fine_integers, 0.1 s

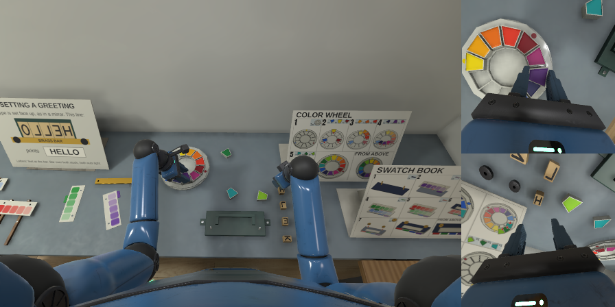R 470 -190 107, 34 3 -94, -53 83 -17, 53. L 508 181 60, 10 -37 -92, -97 -25 0, 36. Base. Head 0 57. Camera 100 0 848, 54 0 -84, 0 -100 0
47001,-19019,10747,-8256,26749,-1083,5269,50837,18095,6002,22675,-17608,4539,3564,0,0,0,3,9953

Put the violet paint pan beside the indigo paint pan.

46698,-22871,10710,-7332,26906,-1552,5269,50863,18110,5992,22687,-17605,4531,2568,6,-16,-3,14,9956
